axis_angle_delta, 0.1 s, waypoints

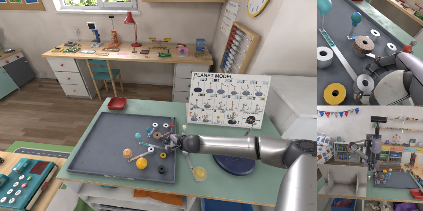R 513 -112 823, 0 38 -93, 100 1 0, 26, tips 13 19 104, 21 57 106, 5 58 105, -9 36 46. Base. Head -8 41. Camera 134 -14 1438, 75 -10 -66, -14 -99 0

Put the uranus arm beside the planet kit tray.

position: 0.0 0.0 0.1; rotation: 0.20 0.03 -0.98 0.5; gripper: 4.0; thumb: 0.0 -0.7 0.0; index: 0.0 0.8 0.0; middle: 0.0 0.8 0.0; ring: 0.1 -0.2 0.4
base: 0.1 0.0 0.0
